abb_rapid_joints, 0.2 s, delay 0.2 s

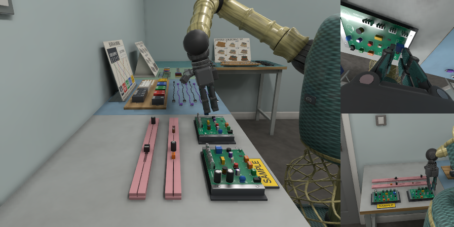R joints 127 32 57 120 127 70 73, 542 -47 73, -24 1 -97, -6 -100 0, 19. Torso joints 450. Camera 730 772 327, -5 -95 -32, -100 5 -1
MoveAbsJ [126.8,32.0,57.4,120.4,127.5,70.1,72.8], vmax, fine, tool0;
g_MoveTo 18.6;
Set_torso [450.3];

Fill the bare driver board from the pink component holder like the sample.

MoveAbsJ [126.2,31.8,56.9,120.6,126.8,69.4,72.8], vmax, fine, tool0;
g_MoveTo 0.0;
